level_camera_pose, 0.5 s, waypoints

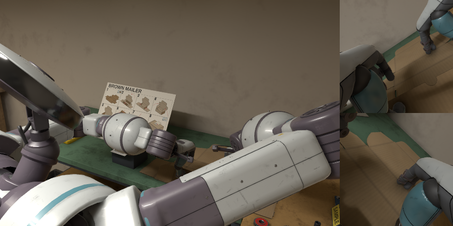R 261 610 952, 1 100 3, 12 -3 99, 119, tips 21 -11 151, 30 130 154, 6 130 155. L 85 572 949, 14 95 28, -42 31 -85, 33, tips 23 -21 137, 24 -95 139, 8 -54 93. Base. Camera 1470, 1 34 94, 100 -3 0
R565652488501600503512497599119t500500500i500500500m500500500 L521643487514595528458531415033t500500500i500500500m500500500 B500500500

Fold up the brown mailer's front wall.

R567656488500600501511499599117t498504501m501501501 L515642482517595526448531420033t499499500
